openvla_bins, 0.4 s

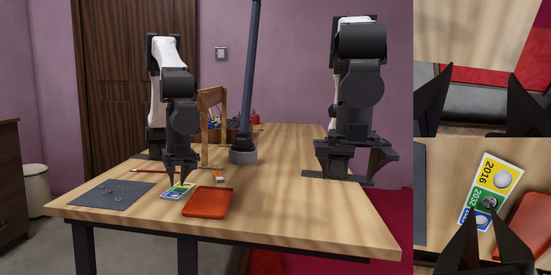R -77 114 802, 0 98 17, 97 -4 23, 21. L 270 72 607, 2 98 20, 96 4 -28, 75. Camera 304, 0 -98 -20

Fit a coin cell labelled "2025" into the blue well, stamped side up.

65 115 133 107 145 129 93 128 128 128 128 128 128 255
